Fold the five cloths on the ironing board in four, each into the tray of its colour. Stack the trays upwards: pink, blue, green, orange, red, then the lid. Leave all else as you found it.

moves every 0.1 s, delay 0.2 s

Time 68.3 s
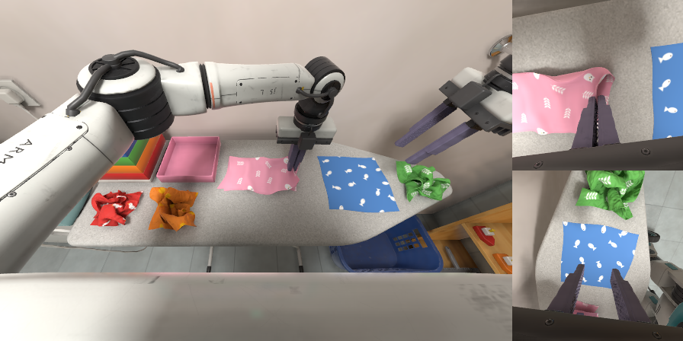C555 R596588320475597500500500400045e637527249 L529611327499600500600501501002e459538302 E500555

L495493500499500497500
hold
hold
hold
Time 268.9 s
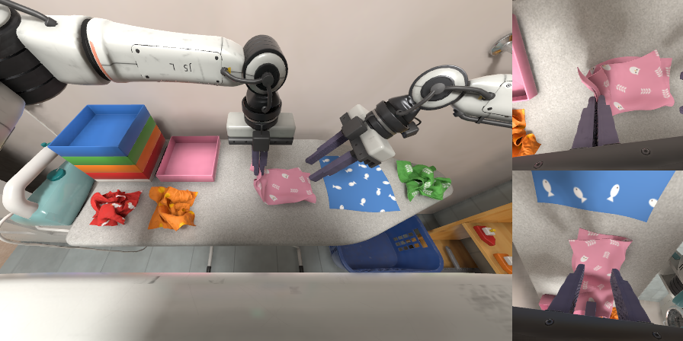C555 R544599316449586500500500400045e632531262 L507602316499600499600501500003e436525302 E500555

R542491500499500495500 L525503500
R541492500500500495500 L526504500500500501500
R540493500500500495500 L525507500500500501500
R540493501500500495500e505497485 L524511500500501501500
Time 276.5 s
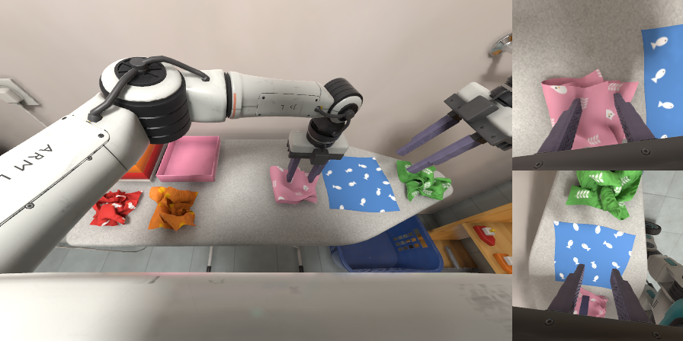C555 R597592317466594500500500400045e639534244 L535620320493600500600507501059e469539299 E500555

hold
hold
hold
hold
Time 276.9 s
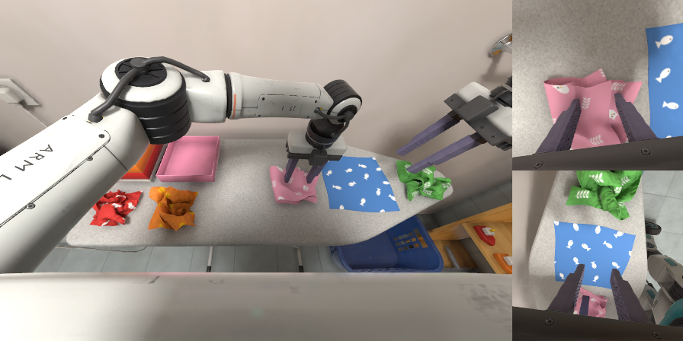C555 R597592317466594500500500400045e639534244 L535620320492600500600508501059e470539299 E500555

hold
L500501500
L500502500
L500502500
L500502500
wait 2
L499501500
L496501501
L493502501
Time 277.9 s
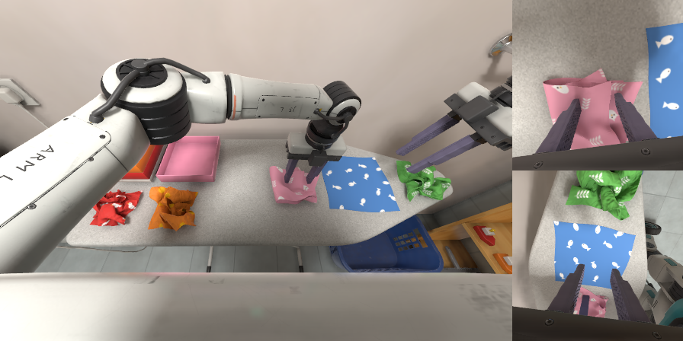C555 R597592317466594500500500400045e639534244 L535620320492600500600508501059e469539299 E500555

L491501501500500501497
L490501502500500501509
L490501502
L490501502
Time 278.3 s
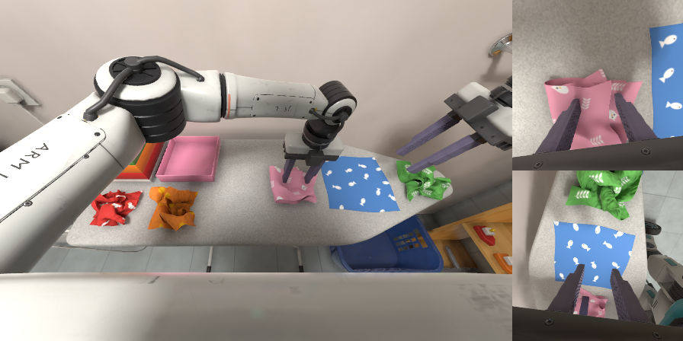C555 R597592317466594500500500400045e639534244 L533620321493600500600507501059e466539300 E500555

L490501501
L491501501
L494501501
hold
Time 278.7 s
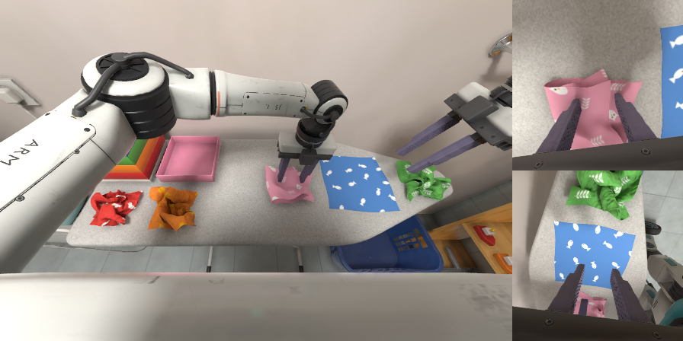C555 R597592317466594500500500400045e639534244 L529620321493600500600507501059e463538301 E500555

hold
hold
L505497500500500499503
L511494501500500498504
L514498502500500497500
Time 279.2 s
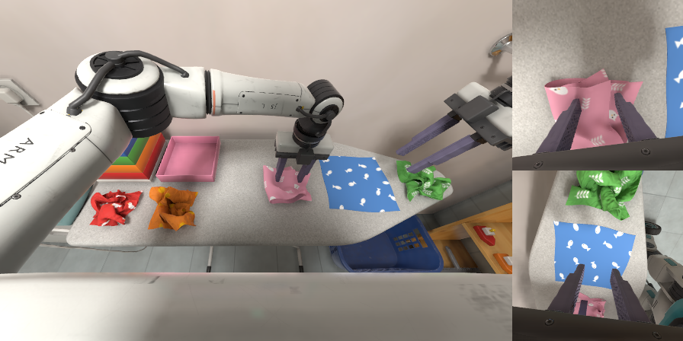C555 R597592317466594500500500400045e639534244 L529620321493600500600507501058e462538301 E500555

L512504501500500496500
L508505501
hold
hold
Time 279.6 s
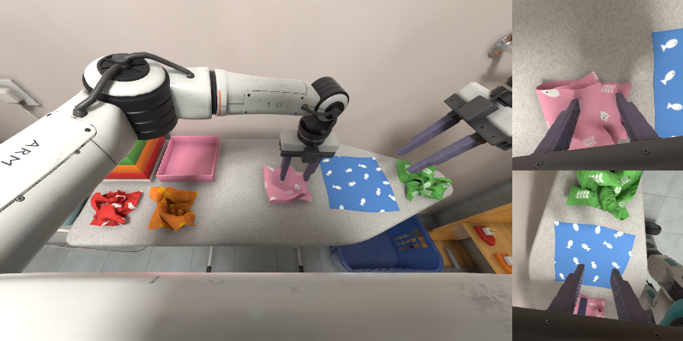C555 R597592317466594500500500400045e639534244 L534620322497600500600503501063e464539301 E500555

hold
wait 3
L500501500
L500502500
L500503499
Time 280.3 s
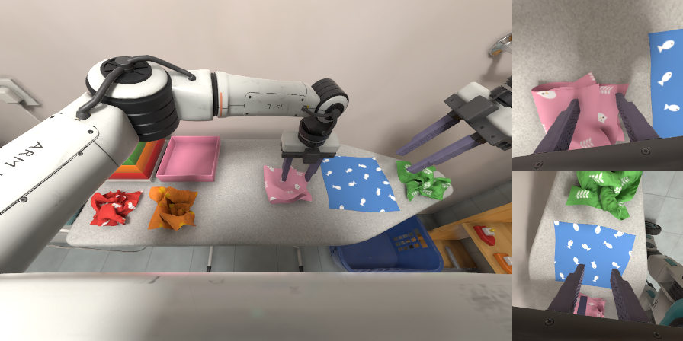C555 R597592317466594500500500400045e639534244 L534620322498600500600502501063e465539301 E500555

L500503499
hold
hold
hold
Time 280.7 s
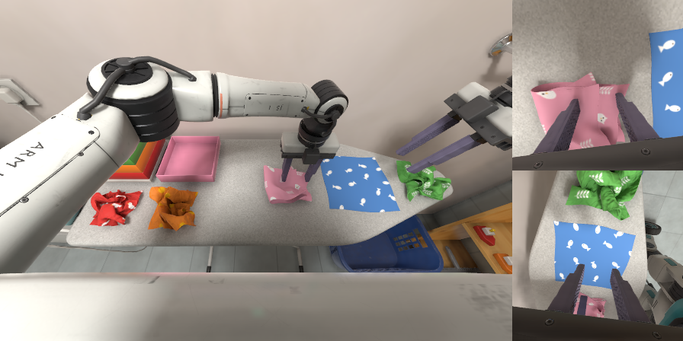C555 R597592317466594500500500400045e639534244 L534621322497600500600503501063e465539301 E500555

L501502500499500500490
L503502500499500500490
L505502499500500499490
L506503499500500499500
L506502499500500499490
L506503500499500499490
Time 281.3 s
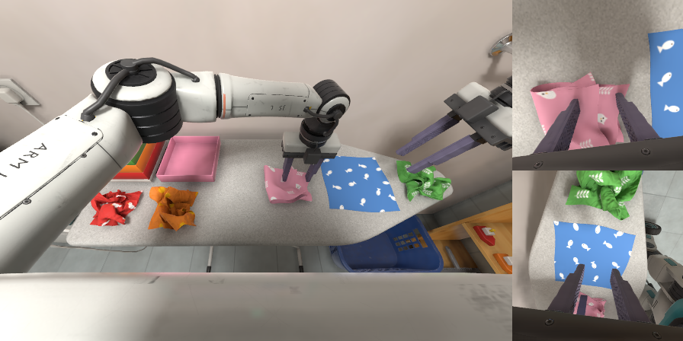C555 R597592317466594500500500400045e639534244 L535621322497600500600503501053e466540300 E500555

L506503500499500499490
L506503499500500499490
L505503499500501499490
L504503499500501499490
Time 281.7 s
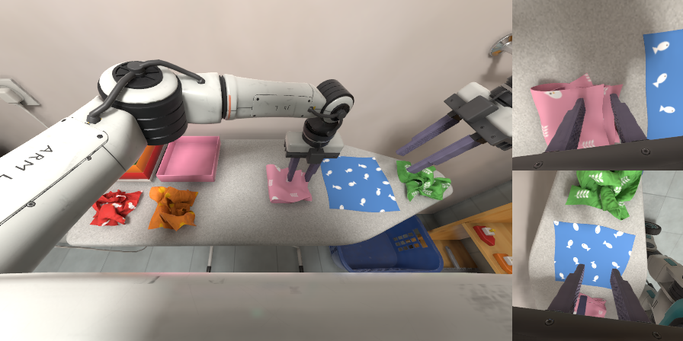C555 R597592317466594500500500400045e639534244 L537621322497600500600503501043e468540300 E500555

L503503499499500499490
hold
L502503500500500499496
hold
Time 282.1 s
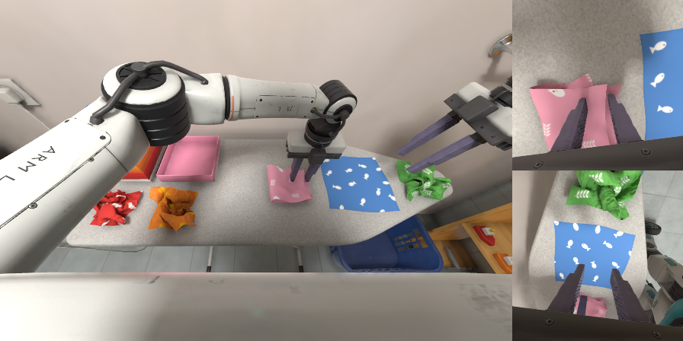C555 R597592317466594500500500400045e639534245 L537621322497600500600503501034e469540300 E500555

hold
hold
L500492500499500499504
L498485499499500498509
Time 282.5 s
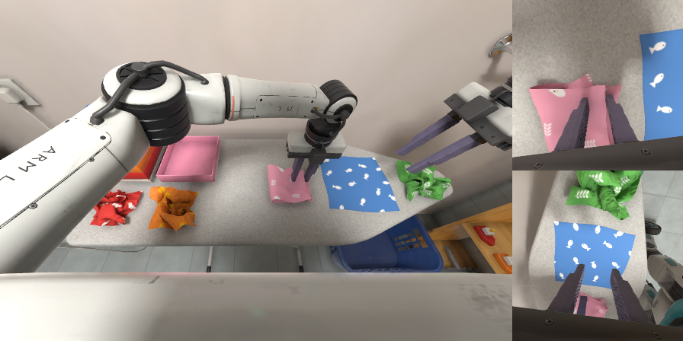C555 R597592317466594500500500400045e639534244 L537620322497600500600503501030e469540300 E500555

L491483498500500496500
L482485497500500495514
L476489495500500495500
L473494494500500496503
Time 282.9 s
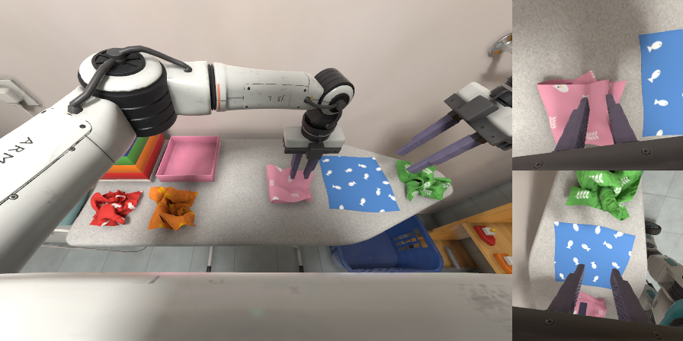C555 R597592317466594500500500400045e639534244 L532613321503600500600497501044e460536302 E500555

L470499493
L469503492499500499500
L477506493
L486508496
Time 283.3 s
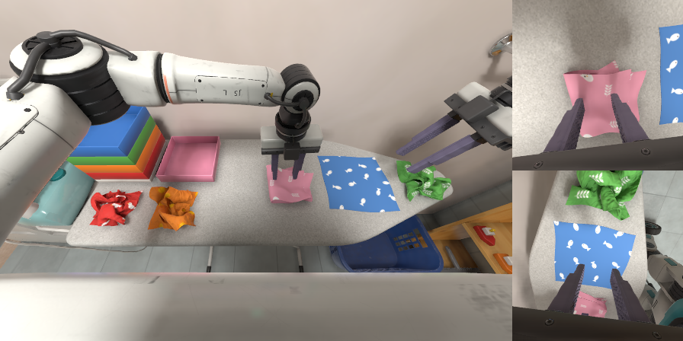C555 R597592317466594500500500400045e639534244 L521613318506600500600494501047e443534304 E500555

L494514498
L498519500
L500513500
L500505500
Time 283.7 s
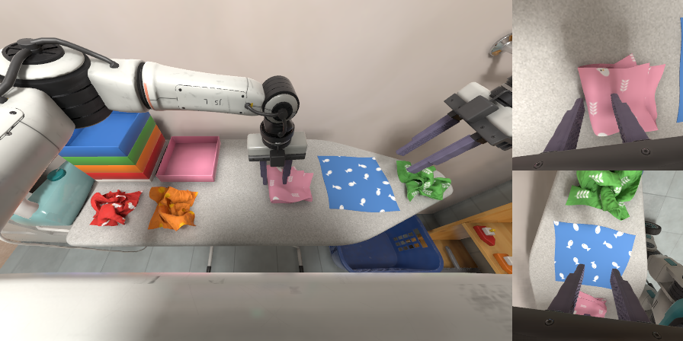C555 R597592317466594500500500400045e639534244 L517619317506600500600494501047e440537304 E500555

hold
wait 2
L500501500
L500502500
L500503500
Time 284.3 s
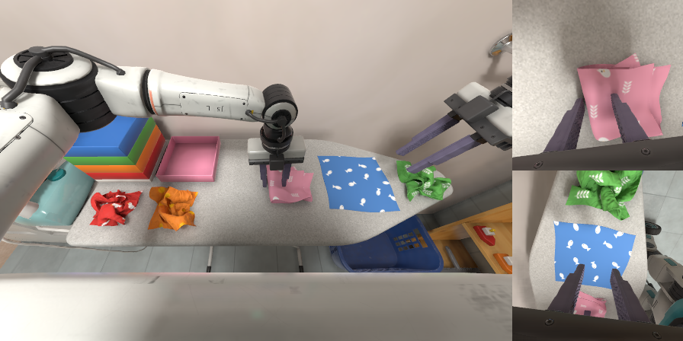C555 R597592317466594500500500400045e639534244 L517620317506600500600494501047e440538304 E500555

L501503500
L501503500
L500503500
L500503500500500500503
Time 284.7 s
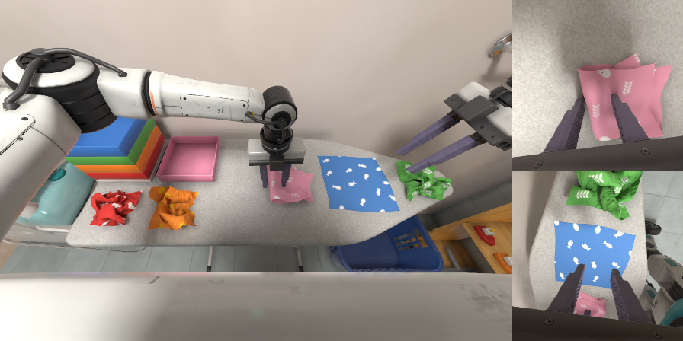C555 R597592317466594500500500400045e639534244 L517621317506600500600494501047e440539304 E500555

L500503500500500500503
L500503500500500500503
hold
hold
hold
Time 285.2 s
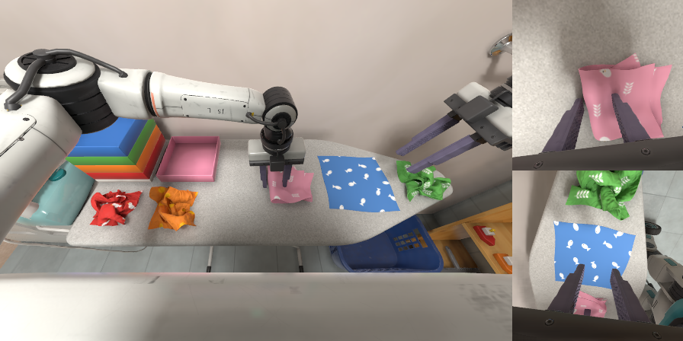C555 R597592317466594500500500400045e639534244 L517621317506600500600494501049e440539304 E500555

hold
L500503500499500500491
L502503500
L504502500500500499482
L506502500500501498500
L505502500500501497483
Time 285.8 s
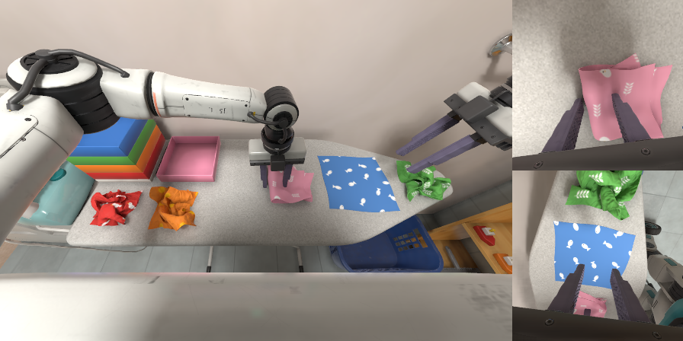C555 R597592317466594500500500400045e639534244 L518621317507600500600493501040e441539304 E500555

L504502499500500497500
L504502499500500498490
L505502499500500498500
L504505499499500498500
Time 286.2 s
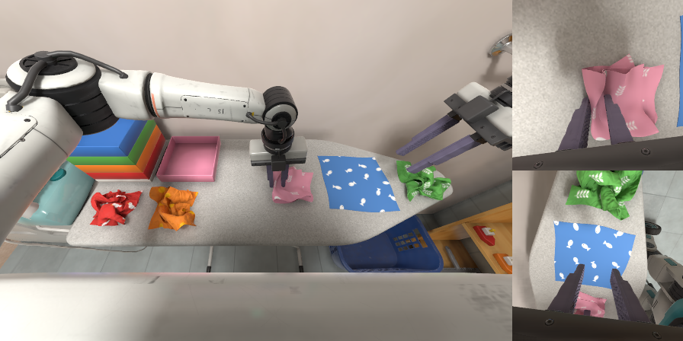C555 R597592317466594500500500400045e639534245 L520620317511599500599489500017e440539304 E500555

L503504499
hold
hold
L502504499500500500492
L501504499500500500492
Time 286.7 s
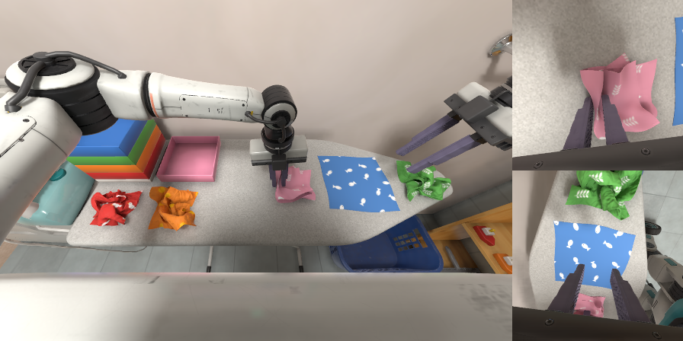C555 R597592317466594500500500400045e639534245 L520620317512599500599488500017e440539304 E500555

L501504499499500500492
hold
hold
L500506499500500500494
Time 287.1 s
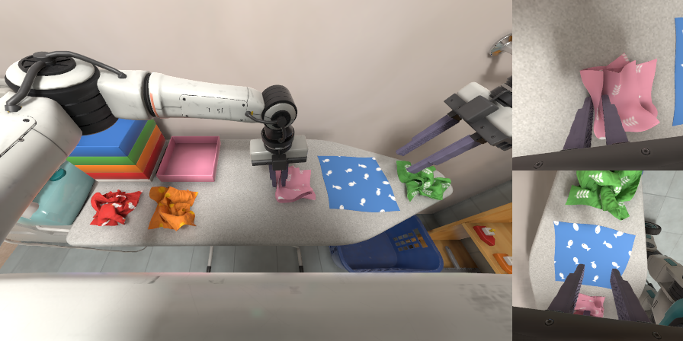C555 R597592317466594500500500400045e639534245 L521620318512599500599488500012e440539304 E500555

L500507499500500500494
L499508499499500501495
L498508499499500501495
hold
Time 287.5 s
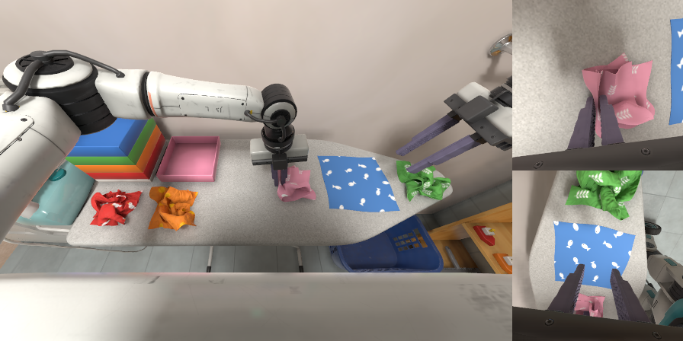C555 R597592317466594500500500400045e639534245 L521619318513599500599487501009e440539304 E500555

hold
hold
L501490500499501503500
L502480499499501504500
L502475500500500507500
